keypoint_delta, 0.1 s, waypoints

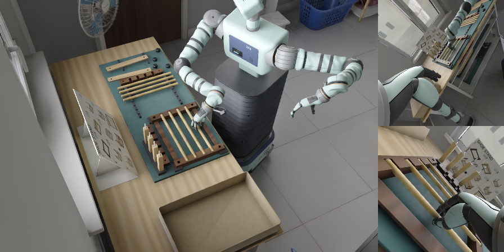R 71 1446 1210, 0 100 0, -88 0 -47, 9, tips 12 30 105, 18 53 107, 3 52 108. L 522 1208 1098, 0 100 0, 99 0 13, 81, tips 13 10 103, 18 -89 104, 3 -90 105. Base. Camera 1489, 1 76 64, 100 -1 0

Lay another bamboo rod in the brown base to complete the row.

R500501502492501495508501504t500501499i500499500m500499500 L500500500500500501501500499 B500500500
